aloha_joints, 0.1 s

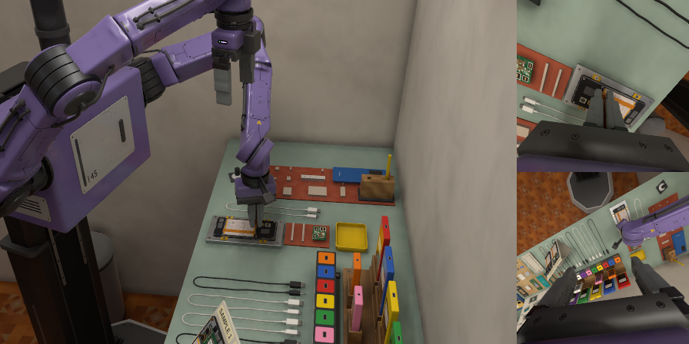R joints 143 -2 76 59 93 134 -168, 419 60 493, 0 0 -100, 0 100 0, 94. L joints 116 45 47 122 -67 -71 -150, 410 175 72, 0 0 -100, -85 -53 0, 7. Torso joints 750. Base. Camera 837 -819 955, -32 76 -56, 92 39 0
[2.029, 0.786, 0.816, 2.128, -1.161, -1.243, -2.610, 0.08, 2.489, -0.031, 1.325, 1.023, 1.631, 2.330, -2.936, 1.00, 0.750, 0.000, 0.000, 0.000]

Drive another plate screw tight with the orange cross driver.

[2.010, 0.795, 0.832, 2.123, -1.168, -1.256, -2.782, 0.00, 2.489, -0.032, 1.324, 1.021, 1.631, 2.331, -2.938, 1.00, 0.749, 0.000, 0.000, 0.000]
